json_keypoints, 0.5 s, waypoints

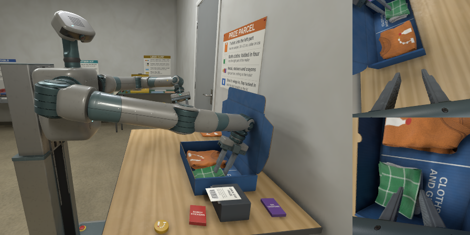R 710 -108 813, -36 0 -93, 93 0 -36, 40. L 606 324 971, 14 -47 -87, -97 9 -21, 52. Base. Camera 386 -908 1302, 13 96 -26, 99 -13 1
{"right": {"points": [753.1, -108.2, 925.0, 682.2, -108.1, 823.7, 737.8, -107.9, 802.3]}, "left": {"points": [588.8, 379.8, 1075.7, 570.8, 327.0, 963.5, 641.1, 320.8, 978.3]}, "base": [0.0, 0.0, 0.000]}

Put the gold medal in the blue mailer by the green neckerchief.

{"right": {"points": [751.5, -107.8, 950.0, 704.4, -108.2, 835.0, 768.5, -108.0, 826.9]}, "left": {"points": [589.0, 379.2, 1076.2, 570.9, 326.4, 964.0, 641.1, 320.2, 978.7]}, "base": [0.3, -0.2, 0.000]}
